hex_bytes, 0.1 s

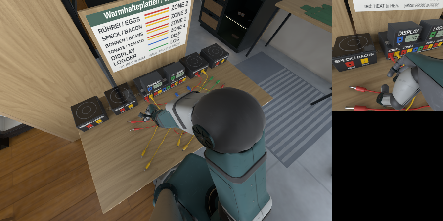R -125 668 320, -58 81 -6, 14 17 98, 13, tips 17 28 106, 17 67 108, 6 43 74. Base. Head 42 62. Camera 1579, 0 88 47, 100 0 0

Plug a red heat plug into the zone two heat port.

7B77708BF7F37A8704DF9800800800800800800800800800800800800800800
